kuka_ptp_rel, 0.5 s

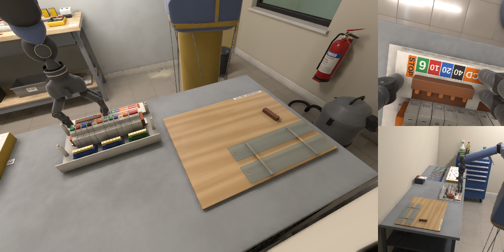R joints 107 64 -127 104 -68 3 9, 679 -528 905, -1 1 -100, -48 88 1, 104, tips 0 -63 177, 15 61 178, -15 65 178. Torso joints 761. Base. Camera 1186 -134 1337, -70 1 -71, 5 100 -3

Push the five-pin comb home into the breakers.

PTP_REL {A1 0.55, A2 2.13, A3 -0.09, A4 3.04, A5 -0.83, A6 -2.26, A7 -0.70}
GRIP(103.2)
SET_middle({middle_x 0.0, middle_y -2.5, middle_z 0.0})
